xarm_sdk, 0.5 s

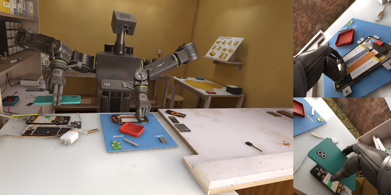R 518 -239 103, 2 -8 -100, 99 14 1, 72, tips 13 -3 105, 19 82 106, 5 82 106, -9 36 47, -19 35 43. L 486 93 14, 0 -4 -100, -99 -15 0, 0, tips 15 -31 90, 16 -48 92, 5 -38 52, -8 -35 47, -18 -35 43. Base. Camera 1260 -37 375, -93 19 -31, 16 98 12
right.set_servo_cartesian([518.5, -238.6, 102.7, 179.4, 4.7, 98.2])
right.set_gripper_position(763)
right.move_thumb(13.2, -3.2, 104.9)
right.move_index(19.4, 81.7, 105.5)
right.move_middle(5.2, 81.8, 106.1)
right.move_ring(-8.9, 35.8, 46.6)
right.move_little(-18.6, 35.4, 42.8)
left.set_servo_cartesian([485.7, 92.8, 14.0, 179.9, -2.3, -81.1])
left.set_gripper_position(0)
left.move_thumb(14.5, -30.7, 90.4)
left.move_index(16.4, -47.7, 91.9)
left.move_middle(5.5, -37.7, 52.3)
left.move_ring(-8.3, -35.0, 47.4)
left.move_little(-18.2, -34.7, 42.9)
base.move(0.0, 0.0, 0.0)

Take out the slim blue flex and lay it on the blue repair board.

right.set_servo_cartesian([518.4, -238.7, 102.8, 179.4, 4.7, 98.2])
right.set_gripper_position(601)
right.move_thumb(14.3, 31.8, 103.0)
right.move_index(18.3, 63.6, 106.6)
right.move_middle(4.9, 65.1, 105.0)
right.move_ring(-9.0, 36.0, 46.3)
right.move_little(-18.1, 34.7, 42.6)
left.set_servo_cartesian([485.2, 93.2, 16.7, 179.9, -2.3, -81.1])
left.move_thumb(15.6, -39.7, 85.5)
left.move_index(16.7, -39.2, 86.8)
left.move_middle(5.5, -37.7, 52.2)
left.move_ring(-8.4, -35.1, 47.3)
left.move_little(-17.9, -34.7, 42.7)
base.move(0.0, 0.1, 0.0)
